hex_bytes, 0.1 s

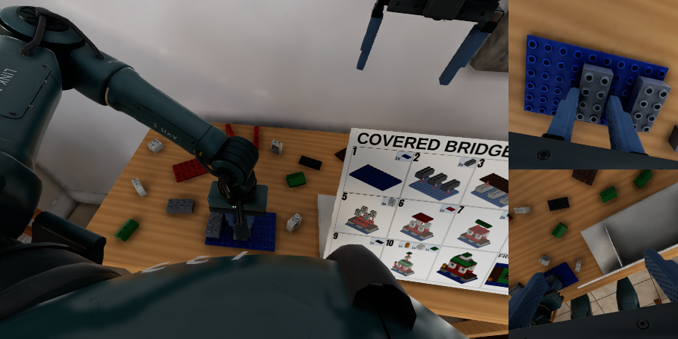R 230 171 346, 0 100 1, 93 1 -37, 110. L -31 479 244, 0 100 1, -99 -1 10, 31. Base. Head 22 50. Camera 517, 0 77 64, 100 0 0

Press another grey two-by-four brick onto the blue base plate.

8008008008008008000007FD7FF7F1800800800A42800800800800800
